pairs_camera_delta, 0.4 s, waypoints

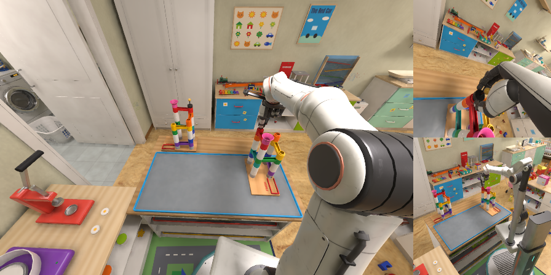R 311 -81 788, 0 74 67, 53 -57 63, 30, tips 22 41 176, 33 94 178, 9 92 178, -15 61 79, -31 60 72. Base. Camera 1633, 0 -74 -68

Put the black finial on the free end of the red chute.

position x=+1 y=+14 z=+12 grip=-14 thumb thumb_x=+1 thumb_y=+10 thumb_z=-2 index index_x=-1 index_y=-5 index_z=-1 middle middle_x=+0 middle_y=-4 middle_z=-2 ring ring_x=+0 ring_y=+0 ring_z=+0 little little_x=+1 little_y=+0 little_z=+0 | base forward=+0 left=+0 turn_left=+0.0
